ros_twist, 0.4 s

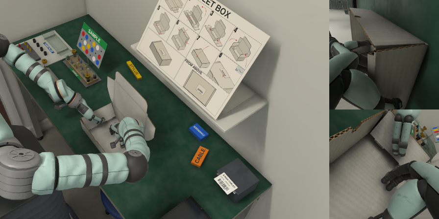R 457 -28 14, 1 1 -100, 12 99 1, 63, tips 13 -1 104, 18 77 105, 4 72 104. L 449 102 38, 65 2 -76, 1 100 3, 34, tips 13 -16 104, 17 -64 105, 3 -63 105. Base. Camera 11 -763 1216, 45 47 -76, 77 -63 6

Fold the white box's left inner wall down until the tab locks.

right_twist: {linear: {x: 0.000, y: 0.000, z: 0.000}, angular: {x: 0.00, y: 0.00, z: 0.00}}
right_gripper: {position: 0.043}
right_thumb: {thumb_x: 0.000, thumb_y: 0.012, thumb_z: 0.001}
right_index: {index_x: -0.003, index_y: -0.010, index_z: 0.002}
right_middle: {middle_x: 0.000, middle_y: 0.000, middle_z: 0.000}
left_twist: {linear: {x: 0.010, y: 0.018, z: -0.017}, angular: {x: -0.07, y: -0.09, z: -0.04}}
left_gripper: {position: 0.020}
left_thumb: {thumb_x: 0.000, thumb_y: -0.014, thumb_z: -0.003}
left_index: {index_x: 0.001, index_y: 0.014, index_z: -0.003}
left_middle: {middle_x: 0.000, middle_y: 0.012, middle_z: -0.002}
cmd_vel: {linear: {x: 0.000, y: 0.000}, angular: {z: 0.000}}
